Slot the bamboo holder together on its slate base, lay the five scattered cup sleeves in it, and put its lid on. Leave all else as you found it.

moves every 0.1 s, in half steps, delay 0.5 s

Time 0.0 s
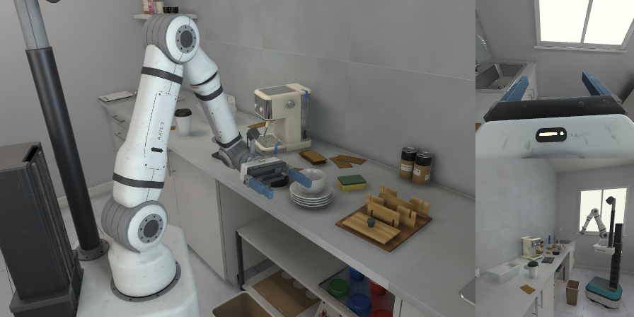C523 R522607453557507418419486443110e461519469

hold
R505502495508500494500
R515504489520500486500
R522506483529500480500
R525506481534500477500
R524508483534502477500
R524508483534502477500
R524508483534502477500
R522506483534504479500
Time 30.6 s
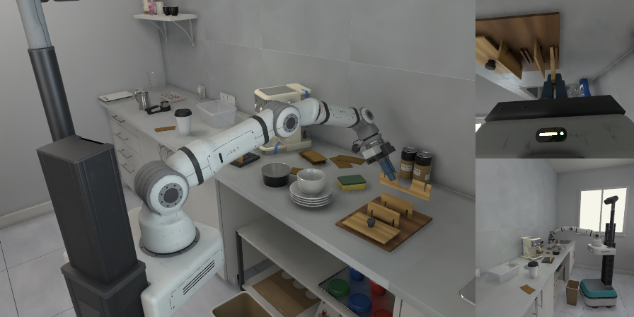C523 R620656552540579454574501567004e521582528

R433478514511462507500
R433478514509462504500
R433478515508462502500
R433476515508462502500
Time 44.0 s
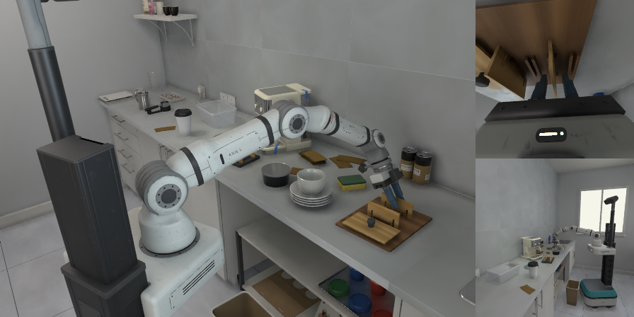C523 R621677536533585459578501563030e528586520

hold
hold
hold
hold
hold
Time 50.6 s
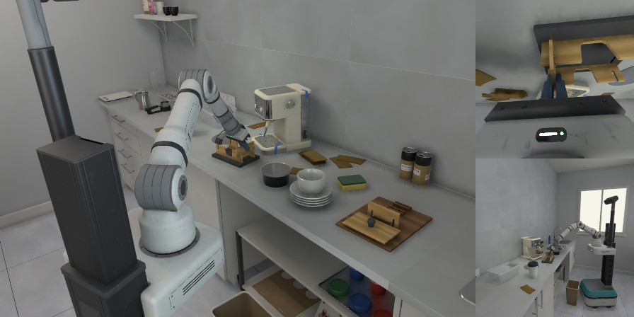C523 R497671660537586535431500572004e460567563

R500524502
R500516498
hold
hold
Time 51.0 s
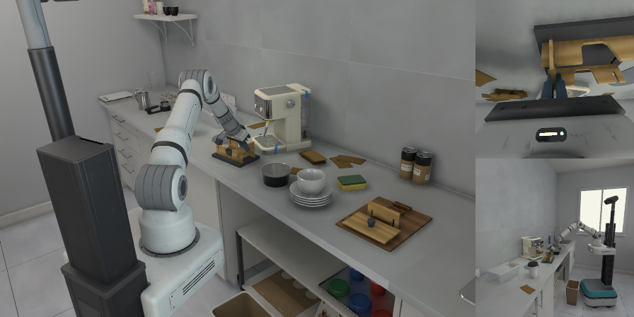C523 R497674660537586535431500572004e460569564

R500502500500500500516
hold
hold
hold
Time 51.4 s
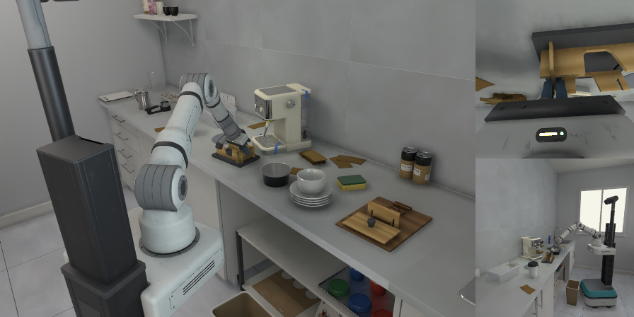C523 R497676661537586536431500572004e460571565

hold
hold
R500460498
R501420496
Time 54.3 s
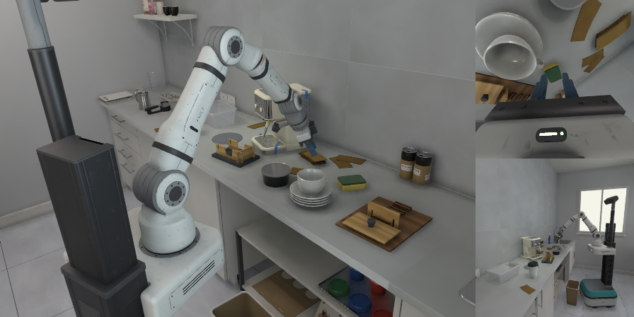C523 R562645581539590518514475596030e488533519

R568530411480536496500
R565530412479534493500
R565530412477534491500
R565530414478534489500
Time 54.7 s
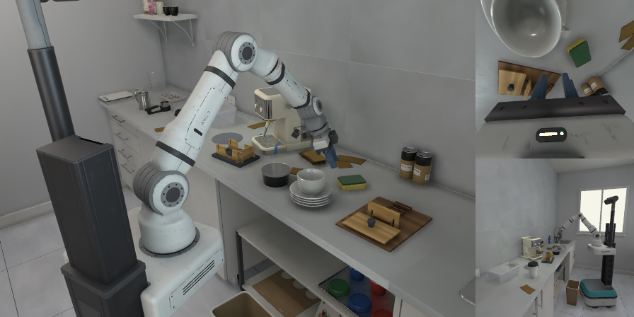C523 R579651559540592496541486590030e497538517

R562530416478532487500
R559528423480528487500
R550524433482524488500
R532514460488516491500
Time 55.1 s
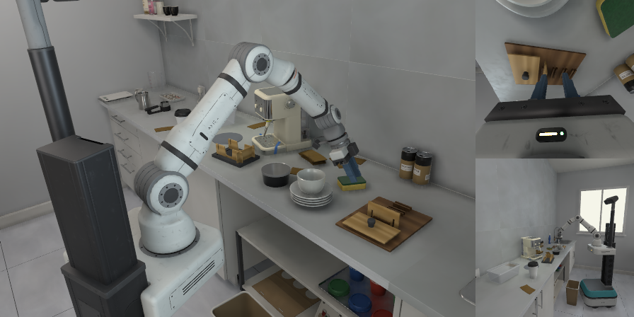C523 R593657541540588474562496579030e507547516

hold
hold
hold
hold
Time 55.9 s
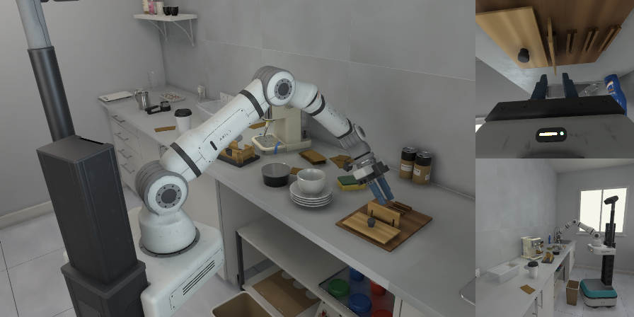C523 R606664523539578451578500562030e518560516

R500562500
R500546500
R500522500
hold
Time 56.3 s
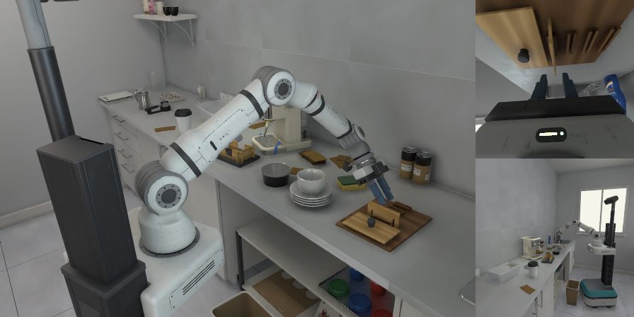C523 R606665523540578451578500563030e519562517

hold
R500498500502500502470
hold
R500498500500500500500
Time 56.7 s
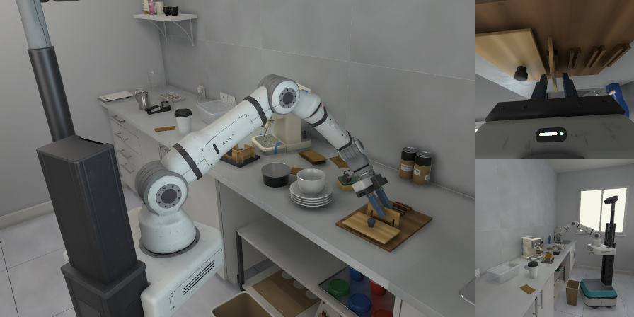C523 R606676523540578451577500563030e521568518

hold
R500500500
hold
hold
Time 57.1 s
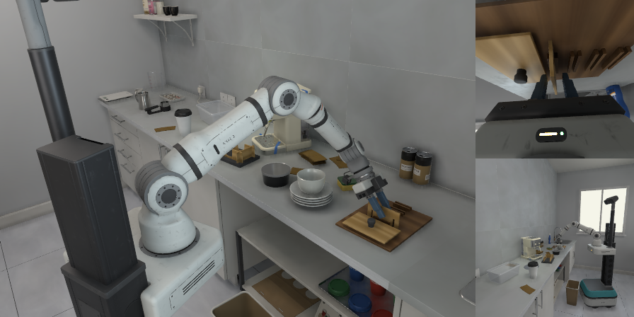C523 R606676523539578451578501563020e521568518

hold
hold
hold
hold
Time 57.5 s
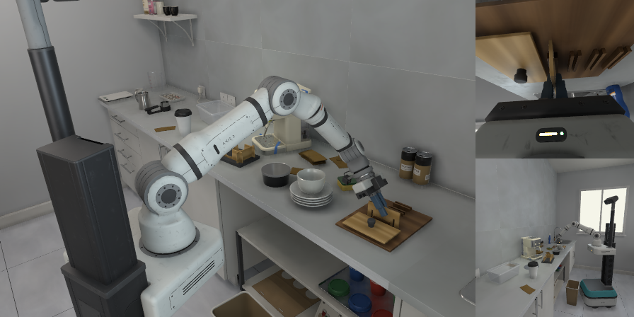C523 R606676523539578451577501563004e521568518

hold
R500502500
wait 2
R500470500
R500438500
R498404502
R490398510503496503500
R468416540509488506500
R448444568516478510500
R433464587520472513500
R432472591522468513500
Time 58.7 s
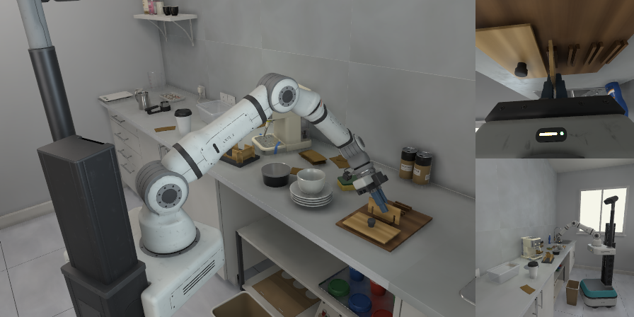C523 R606668523539578451577500563004e518561516

R430474593523468509500
R429474595523468507500
R429474595523468507500
R430474593523466507500
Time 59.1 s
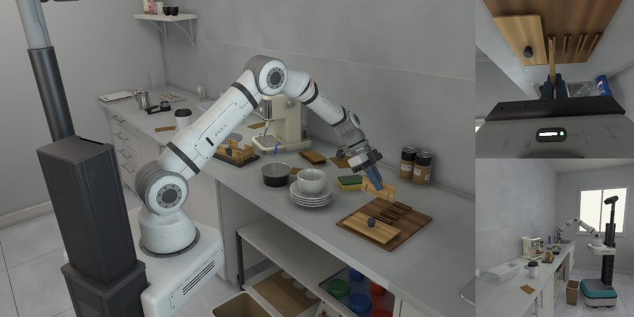C523 R597652535540584464568498573004e508548516

R429474595524466503500
R429474597522466501500
R427478596519468498500
R427482596517468498500
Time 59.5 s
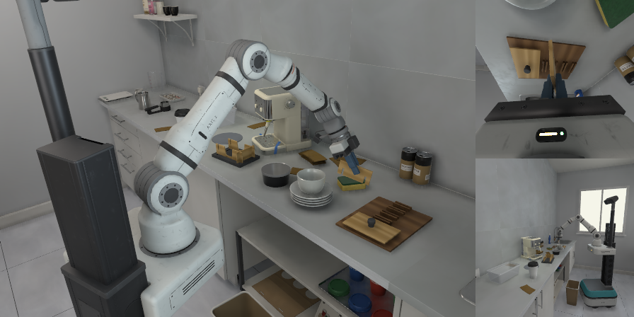C523 R583647554541590487551489585004e498538516

R425486596515468497500
R425488594513470495500
R425494594510472492500
R423496593508472492500
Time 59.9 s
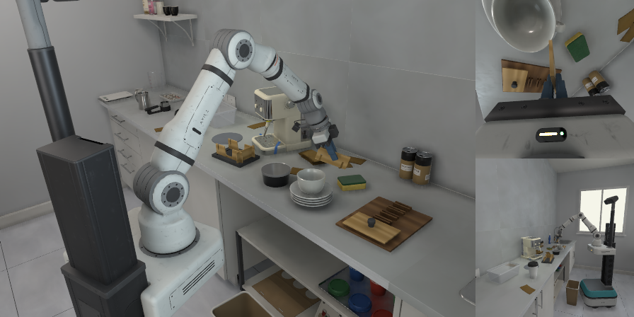C523 R569642573540591510530477592004e488532517

R423500593506474491500
R424502591504474491500
R424506589502476490500
R424508589502476490500
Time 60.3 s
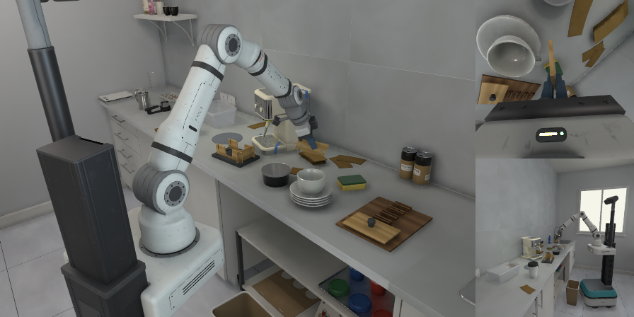C523 R554639593540588526509468594004e481530520

R424512589501476488500
R425514587499478487500
R425514587497480487500
R425514586496480489500
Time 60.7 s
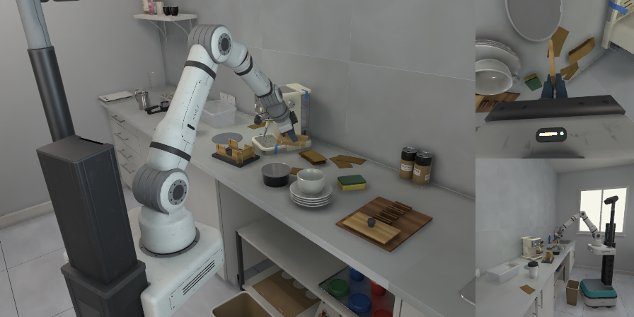C523 R538640611540584536490465593004e475532527

R425518586494480488500
R425520586494480488500
R423522585493480486500
R423522585493480486500
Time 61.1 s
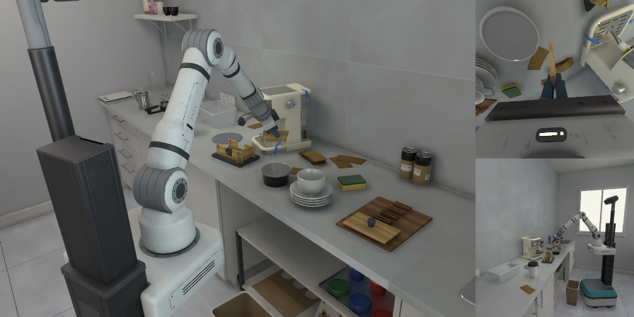C523 R525642627541582541474467591004e469537537

R426524584491482488500
R426524584491482488500
R426524584491482488500
R424524583491482488500
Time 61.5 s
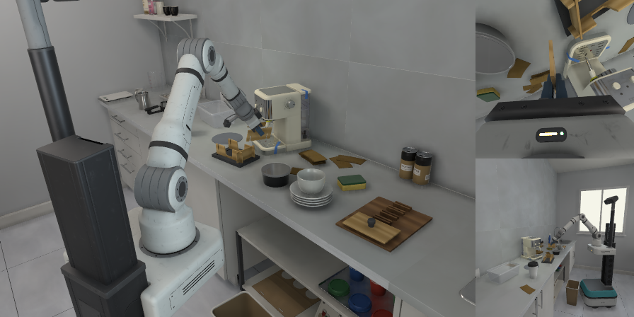C523 R507647647542580543457475587004e462545548

R424526583491482488500
R426526582491482488500
R431524577492484488500
R440520566494486490500
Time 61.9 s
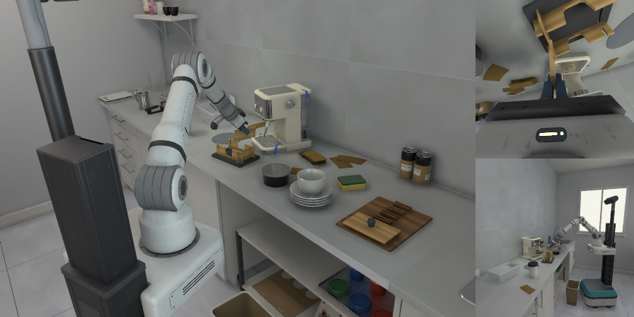C523 R492652664544579543444486582004e454557559

R462512541495490493500
hold
hold
hold
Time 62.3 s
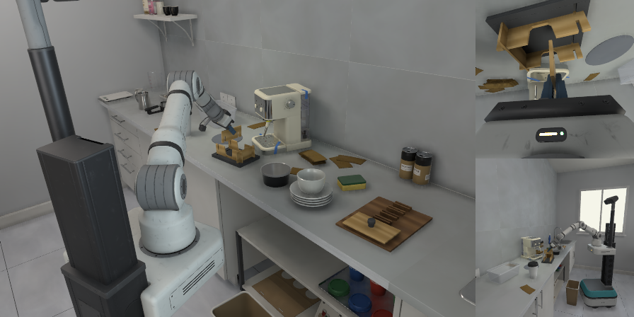C523 R479657679545578543435496576004e446576569

hold
hold
R502508502500500502500
R503518505498500502500
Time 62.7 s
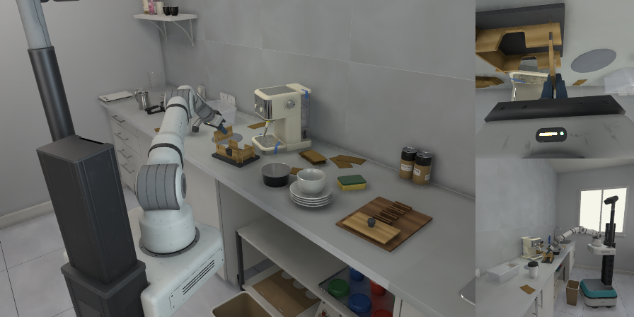C523 R473659686546578543431500572004e444585571

R505526505498500502500
R502524502
R500516500
hold
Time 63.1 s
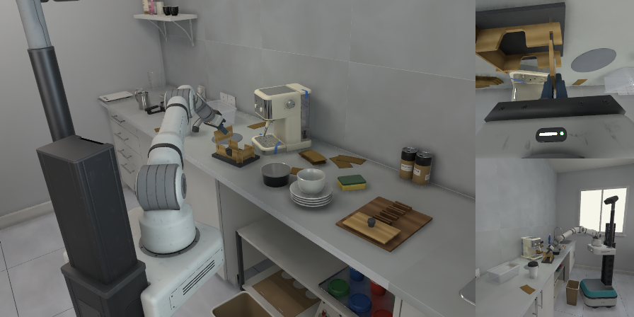C523 R473659686545578543431500572004e444585572

hold
hold
hold
hold
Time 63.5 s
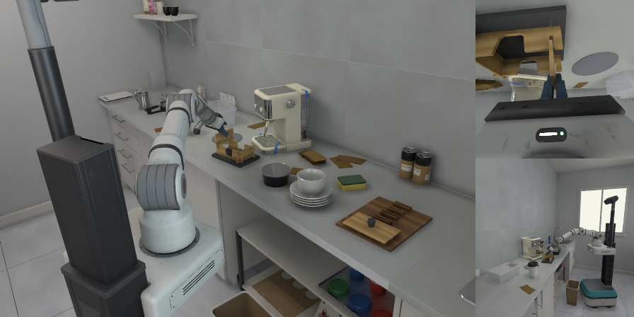C523 R473664687545579542431500572004e444590573

R498498500
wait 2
R500498500
hold
R500502500
R500516500
R500532500
R500534498
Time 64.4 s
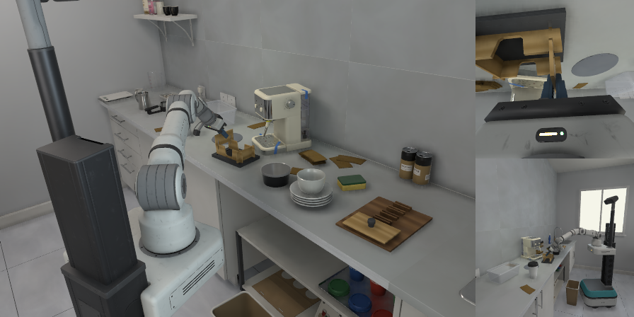C523 R473664687545579542431500572004e444590573

R500524498
R500512498
hold
hold
R500498500
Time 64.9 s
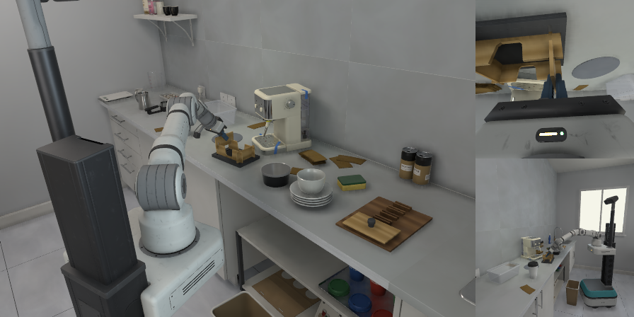C523 R473669687545579542431500572004e444593573

R500500500
R500512500
R500524500
R500530502
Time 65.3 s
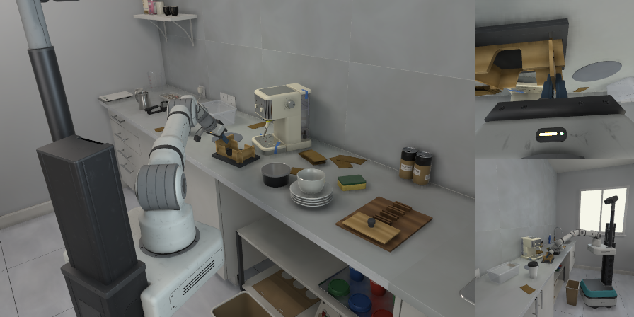C523 R473671687545579542431500572004e444594573

R500524502
R500514500
hold
hold
hold
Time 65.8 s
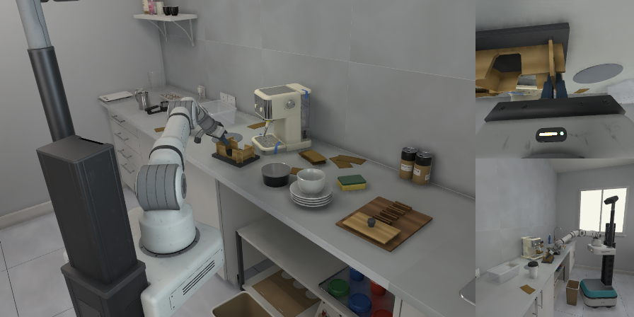C523 R473675687545579542431500572004e444597574

hold
R500504500500500500516
hold
hold
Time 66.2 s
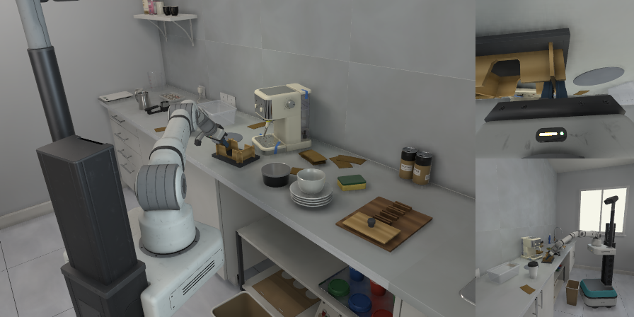C523 R473676687545578543431500572004e444598574

hold
hold
hold
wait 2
R500458498
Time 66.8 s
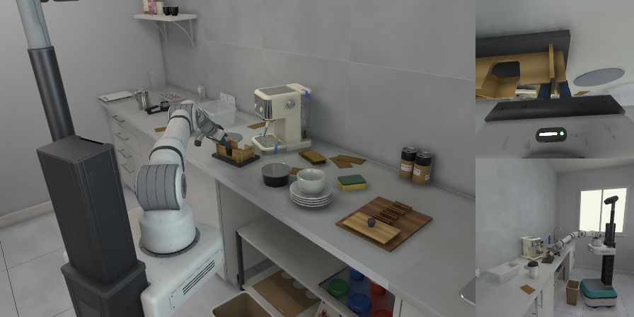C523 R473677687545579542431500572020e444598574

R500418498
R504386493500502502500
R511398480499506504500
R531434452500518510500
R551480419501528515540
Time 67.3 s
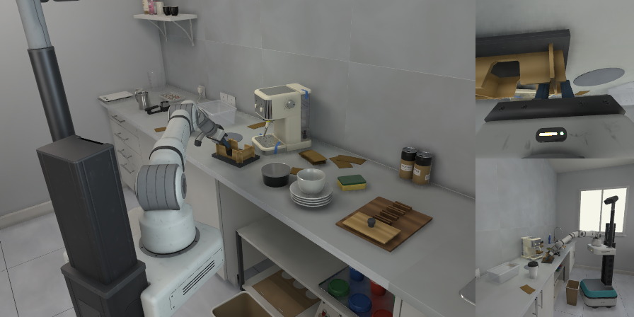C523 R473672687545578543431500572020e444596574

R565512402500534516540
R568526401500534516540
R573530406498534516540
R580528411495534513540
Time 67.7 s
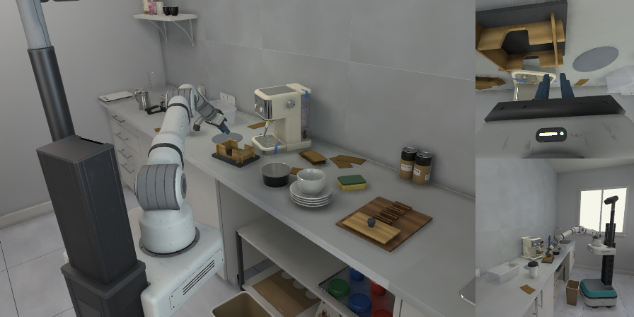C523 R476655683545580540435498576020e446579570

R592522422494536509539
R598518430493536505500
R605512436493536503500
R606506440493534503500
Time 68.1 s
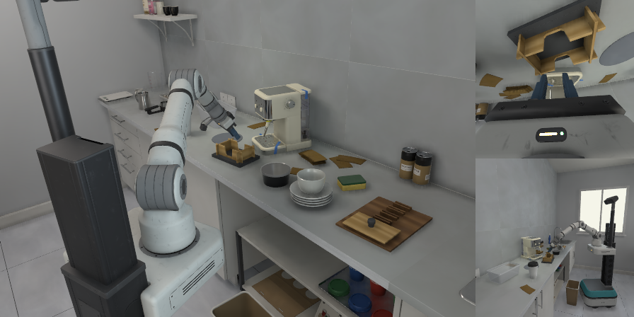C523 R490659663544585530455491589039e453565563

R609502445494534501500
R610502447494536499500
R610504447496536499500
R610508449497536497500
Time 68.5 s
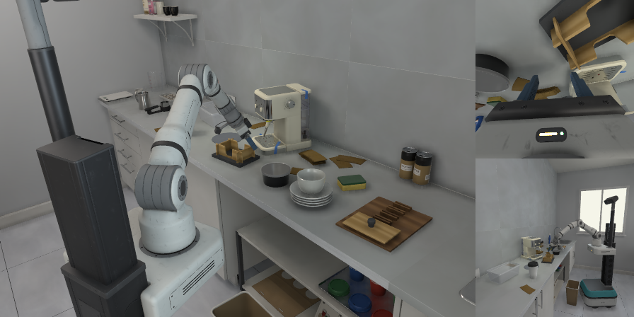C523 R509663648546588515479494598075e463563560

R608520449497538497500
R601532451497538497500
R588548456497536497500
R568554464497532497500
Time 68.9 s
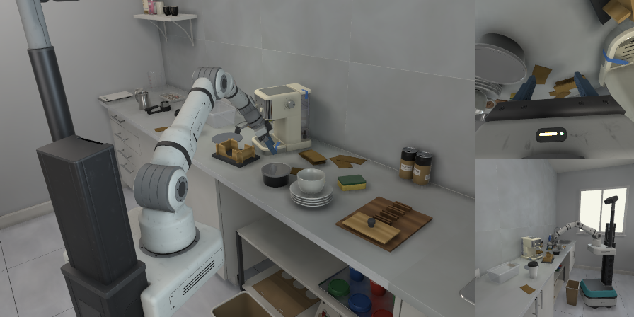C523 R531664637547588500504497600078e474567559

R537540480498520498500
hold
hold
R498498500
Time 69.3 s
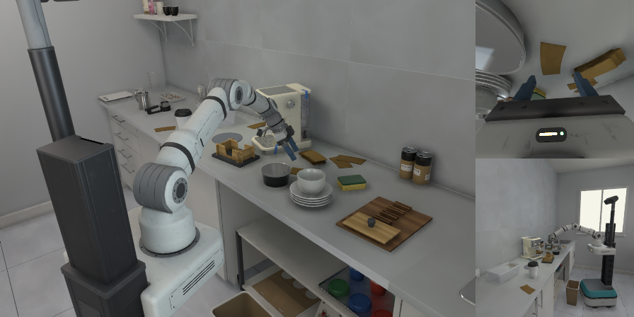C523 R552670627547587486530499595078e485579559

R500504500
R502526498500500502500
R503546497
R502552498
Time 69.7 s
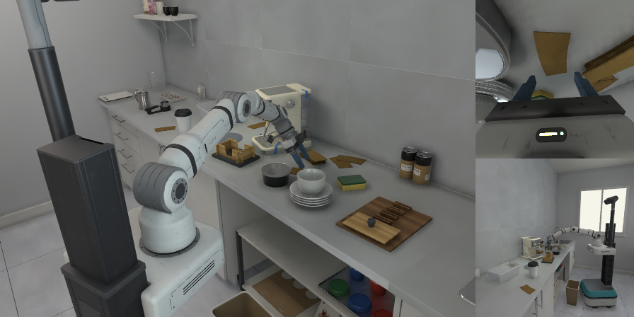C523 R557675624546587481538500592078e488586560

R502536500
R500518500500500500500
R500506500
hold
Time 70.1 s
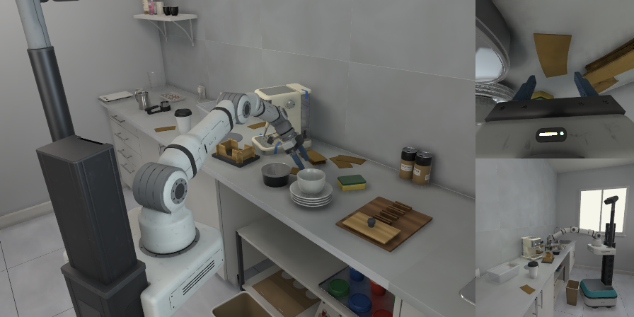C523 R557680624546587481539500592078e489590560

R500500500500500500479
hold
hold
R500500500
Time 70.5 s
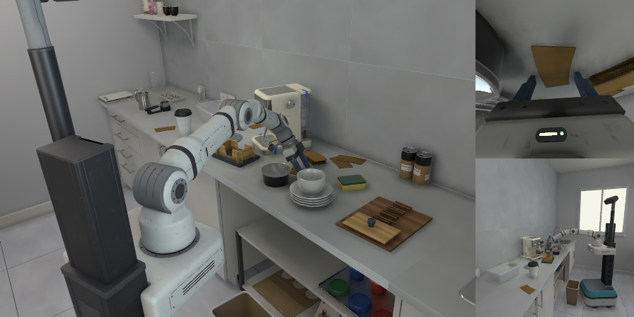C523 R557685624546587480539501592078e490594561

hold
hold
hold
hold
